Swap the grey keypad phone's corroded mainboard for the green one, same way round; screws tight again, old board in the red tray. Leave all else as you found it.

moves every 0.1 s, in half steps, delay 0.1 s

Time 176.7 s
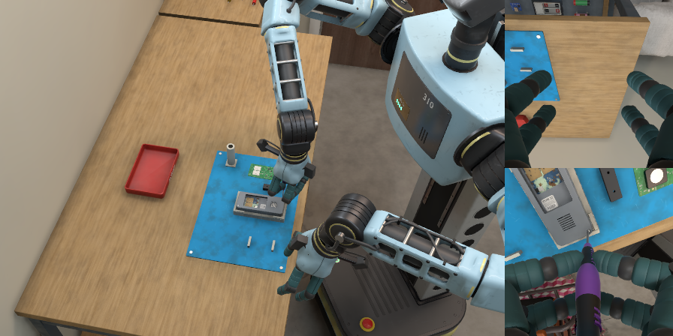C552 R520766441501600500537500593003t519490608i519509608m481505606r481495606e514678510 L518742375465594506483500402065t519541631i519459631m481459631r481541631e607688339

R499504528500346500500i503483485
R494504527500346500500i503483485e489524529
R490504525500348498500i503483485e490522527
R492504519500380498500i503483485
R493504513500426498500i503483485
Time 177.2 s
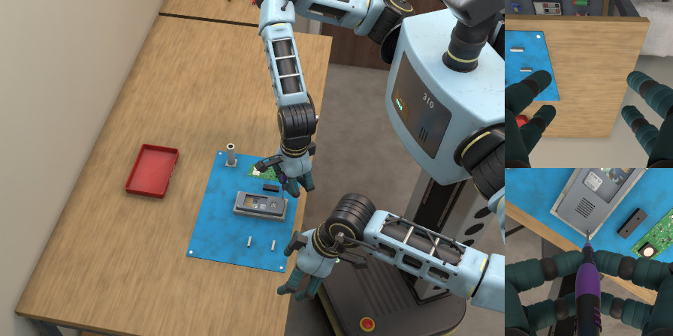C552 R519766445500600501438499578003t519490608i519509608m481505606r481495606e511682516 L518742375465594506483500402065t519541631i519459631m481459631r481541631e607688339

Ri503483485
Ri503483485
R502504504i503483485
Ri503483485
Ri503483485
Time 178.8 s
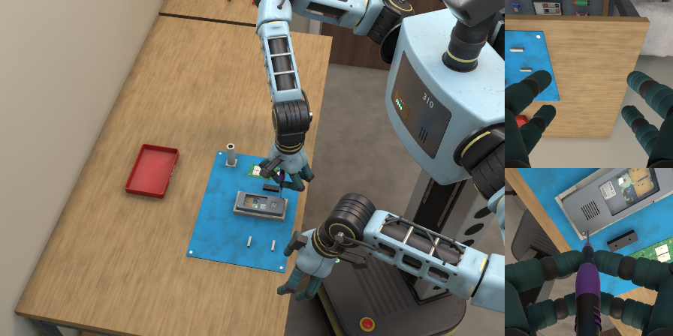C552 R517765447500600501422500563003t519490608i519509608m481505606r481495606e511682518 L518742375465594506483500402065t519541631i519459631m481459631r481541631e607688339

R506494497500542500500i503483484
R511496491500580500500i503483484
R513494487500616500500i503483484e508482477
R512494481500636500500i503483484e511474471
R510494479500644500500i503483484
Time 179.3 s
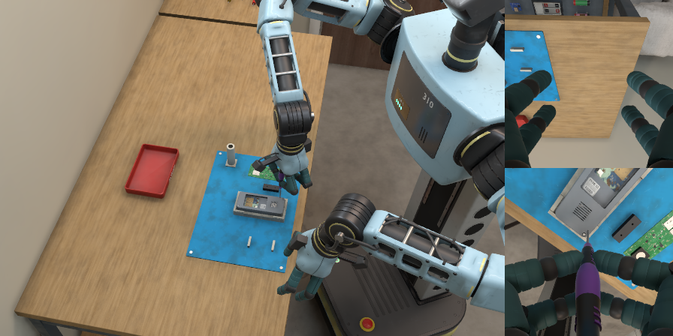C552 R518764445501600501467499594003t519490608i519509608m481505606r481495606e512680515 L518742375465594506483500401065t519541631i519459631m481459631r481541631e607688339

R504494478500648500500i503483484
R500494478500648500500i503483484
R494494480500648500500i503483484
R492496483500648500500i503483484e516474473
R489496485500648500500t500511491i503483484
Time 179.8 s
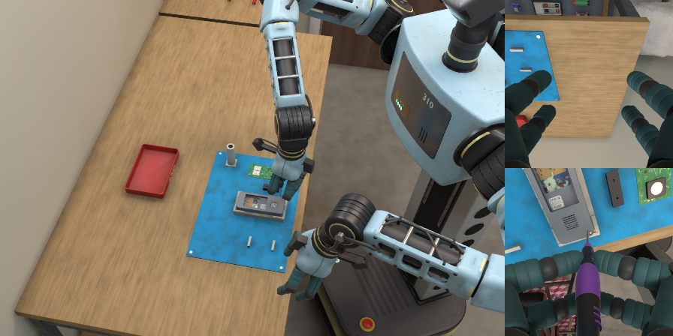C552 R518763440501600500563499577003t519490608i519509608m481505606r481495606e515675509 L518742375465594506483500401065t519541631i519459631m481459631r481541631e607689339

R485498489500650500500i503483484
R481498494500650500500i503483484
R480498498500648500500i503483484
R480498502500648502500i503483484
R483498508500648500500i503483484
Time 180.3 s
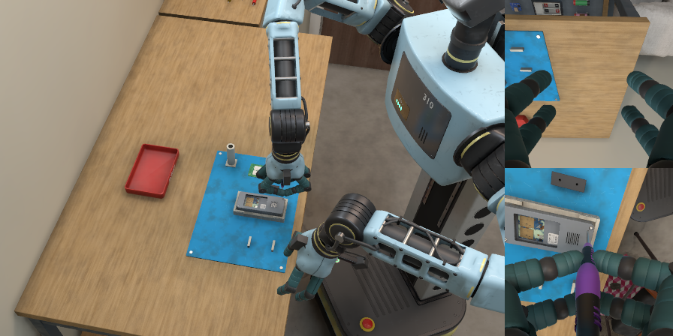C552 R514763438501600499599499485003t519490608i519509608m481505606r481495606e518670505 L518742375465594506483500401065t519541631i519459631m481459631r481541631e607689339

R483498512500648500500i503483484
R483498516500648500500i503483484e530464481
R488500519500648500500i503483484
R490500521500632500500i503483484
R495498516500590500500i503483484
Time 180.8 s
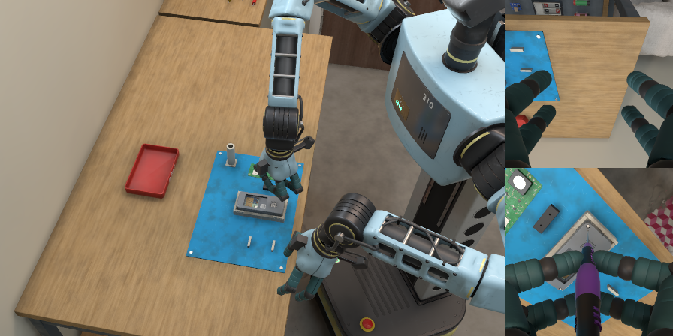C552 R511763441499600499539499408003t519490608i519509608m481505606r481495606e525662502 L518742375465594506483500401065t519541631i519459631m481459631r481541631e607689339

Ri503483484
Ri503483484
R500500502500504500500i503483484
Ri503483484
Ri503483484
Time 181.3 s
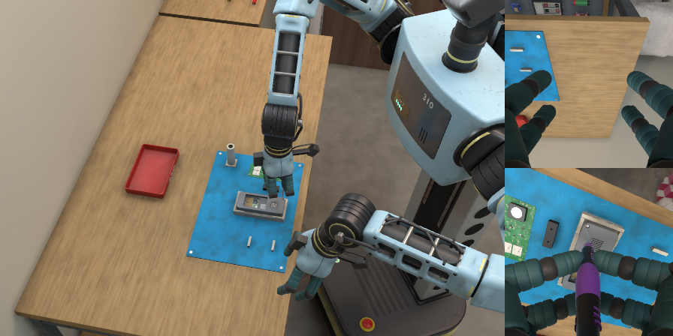C552 R511763442499600499519499402003t519490608i519509608m481505606r481495606e526661501 L518742375465594506483500401065t519541631i519459631m481459631r481541631e607689339

R500498504i503483484
R487488517500500500500i503483484
R469474537i503483484
R447458561i503483484
R429446581i503483484
R416444594i503483484e489500597
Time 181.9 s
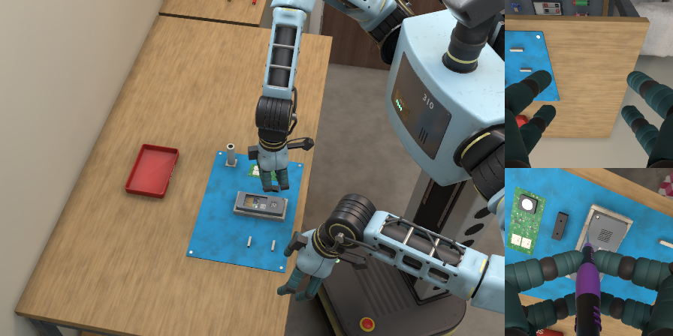C552 R505759447499600499519499402003t519490608i519509608m481505606r481495606e525659510 L518742375465594506483500402065t519541631i519459631m481459631r481541631e607689339

R407450603i503483484e478522608
R403470607i503483484e468548613
R403490607i503483484e466570609
R416504594i503483484e470572589
R433508576i503483484e478564566
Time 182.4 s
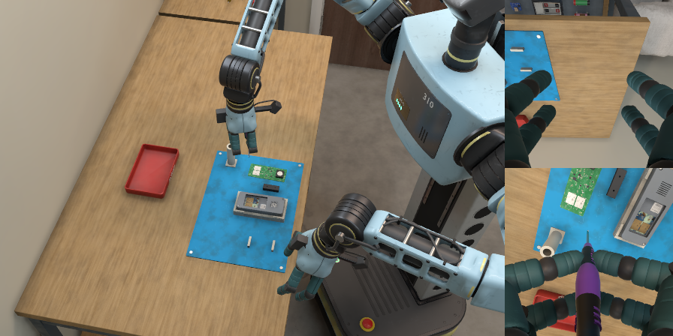C552 R487752467500600498520498402003t519490608i519509608m481505606r481495606e520668532 L518742375465594506483500402065t519541631i519459631m481459631r481541631e607689339

R458506550i503483484e485542539
Ri503483484
Ri503483484
Ri503483484
R500500502i503483484
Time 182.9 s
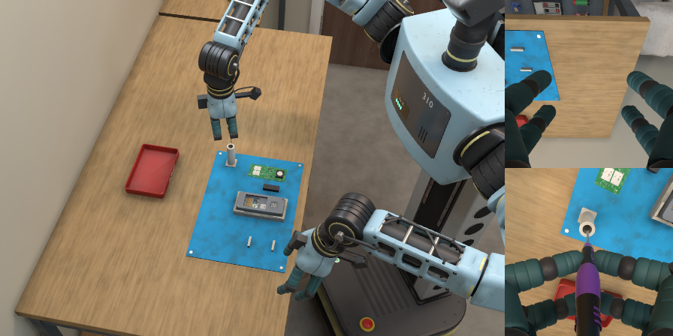C552 R479753475499600499519499402003t519490608i519509608m481505606r481495606e518673537 L518742375465594506483500401065t519541631i519459631m481459631r481541631e607688339

Ri503483484
R500504502i503483484
R500516502i503483484e492520503
R500530502i503483484e486534505
R502548502i503483484e481548508
R502556502i503483484e480550506
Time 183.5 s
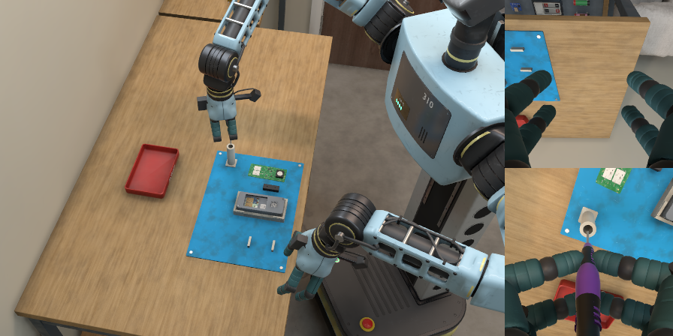C552 R479756475499600499519499402003t519490608i519509608m481505606r481495606e517677538 L518742375465594506483500401065t519541631i519459631m481459631r481541631e607689339

R502556502i503483484e480552506
R502546502i503483484e486542505
R502530502i503483484e490530503
R502514502i503483484
Ri503483484
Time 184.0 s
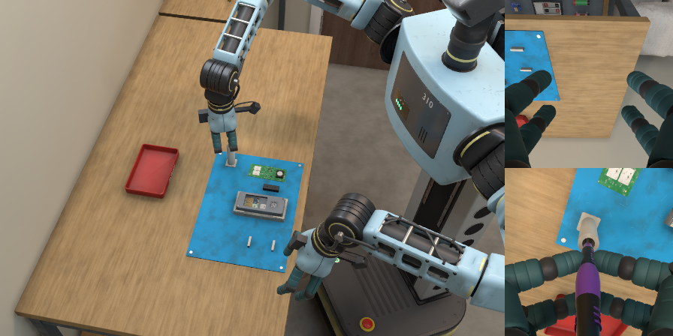C552 R479765475499600499519499402003t519490608i519509608m481505606r481495606e514684539 L518742375465594506483500401065t519541631i519459631m481459631r481541631e607688339

Ri503483484
Ri503483484
Ri503483484
Ri503483484
R500500500i503483484
Ri503483484
R500502500i503483484
R502506502i503483484
R502508502i503483484
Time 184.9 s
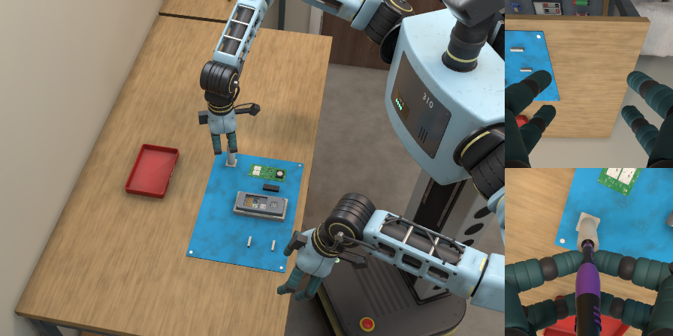C552 R479766475499600499519499402003t519490608i519509608m481505606r481495606e514685539 L518742375465594506483500401065t519541631i519459631m481459631r481541631e607688339

R502512502i503483484
R502514502i503483484
R502516502i503483484
R502518500i503483484
Ri503483484
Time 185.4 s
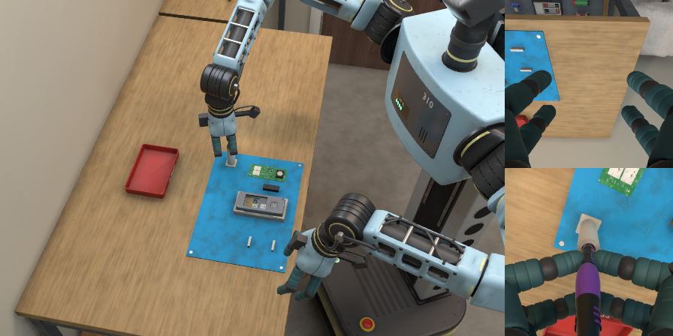C552 R479769475499600499519499402003t519490608i519509608m481505606r481495606e513686538 L518742375465594506483500401065t519541631i519459631m481459631r481541631e607688339

Ri503483484
R502502502i503483484
R502500502i503483484
Ri503483484
Ri503483484
Rt500507495i502489491m500491493r500508493
Rt500501499i500498499m500498499r500502499
Rt500498500i500502500m500502500r500498500
Rt500496500i500504500m500504500r500497500
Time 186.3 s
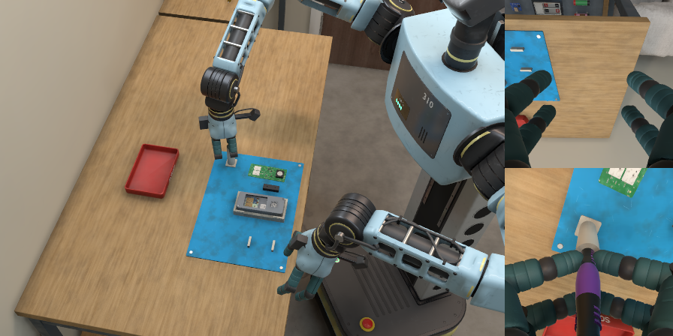C552 R479770475499600499519499402006t519488609i519510609m481506607r481494607e513686538 L518742375465594506483500401065t519541631i519459631m481459631r481541631e607688339

Rt500492500i500508500m500510500r500491500
Rt500489500i500511500m500512501r500488501
Rt500494500i500508500r500489502
Ri500504500m500506501
Rm500503501
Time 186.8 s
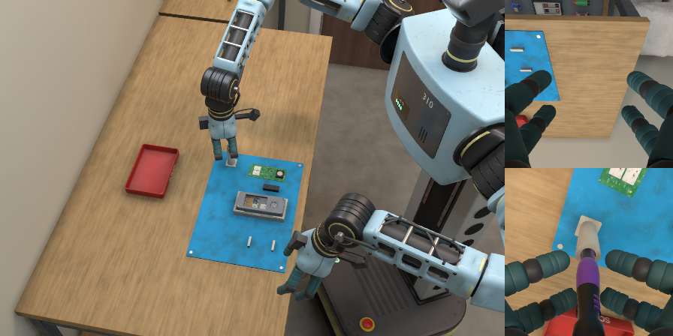C552 R479770475499600499519499402026t519479609i519521609m481519608r481481608e513687538 L518742375465594506483500402065t519541631i519459631m481459631r481541631e607688339

Rm500502501r500498501
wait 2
R523488506
R545474510
R572454520500498500500
R585438531502494498500
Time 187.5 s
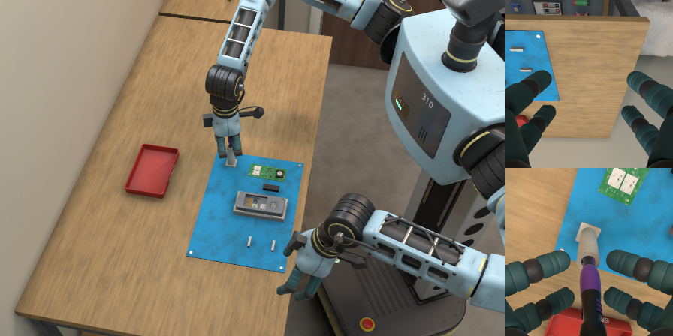C552 R484767476499600499519499402026t519479609i519521609m481520609r481480609e515684542 L518742375465594506483500402065t519541631i519459631m481459631r481541631e607688339

R569416552502474498500
R541400573502450498500
R511400583502426498500e549508582
R494414585502412498500e545520572 L501500506
R487436575502396498500e535520553 L498506526
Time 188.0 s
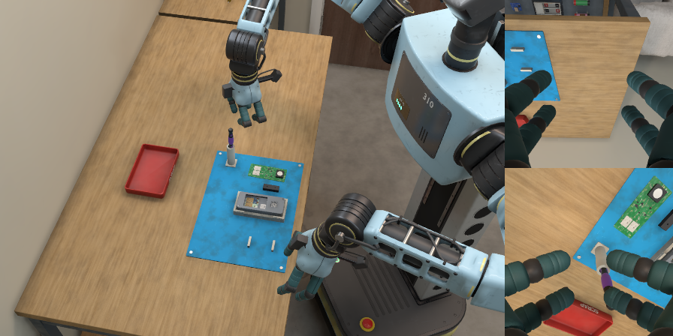C552 R492749489499600499551500414026t519479609i519521609m481520609r481480609e525683558 L518741375465594506483500402065t519541631i519459631m481459631r481541631e607688339

R484454564502382500500 L496516551
R485468556502372500500 L494528585
R485474552502368500500 L492538611
R485478552502368500500 L491542629e409472534
R485480552502368500500 L490546637e396474545
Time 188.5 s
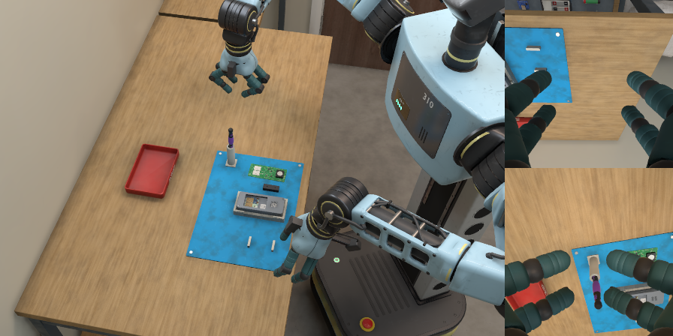C552 R488742500500600499598500482026t519479609i519521609m481520609r481480609e530687565 L516747391465594506483500401065t519541631i519459631m481459631r481541631e596685342

R485482554502368500500 L491546641e391474556
R485480552502370502500 L491548641e386480568
R486482547500380502500 L493548641
R490484541500394500500 L492546639
R493488531500420500500 L492544635502502502500
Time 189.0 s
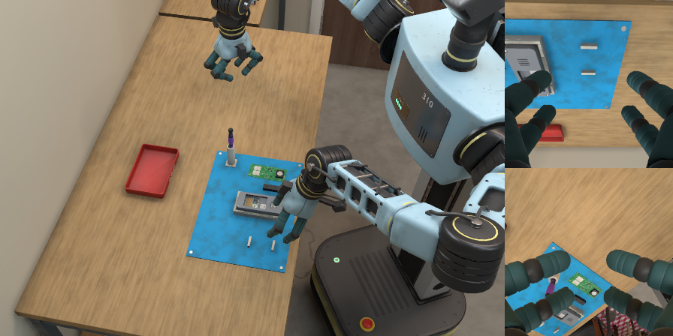C552 R485738510500600500577500564026t519479609i519521609m481520609r481480609e534690570 L513757419466594505483499401065t519541631i519459631m481459631r481541631e573681356

R496490520500444500500 L491540625
R499494510502468500500 L493534601e431510578
L497524575
L500512542
hold
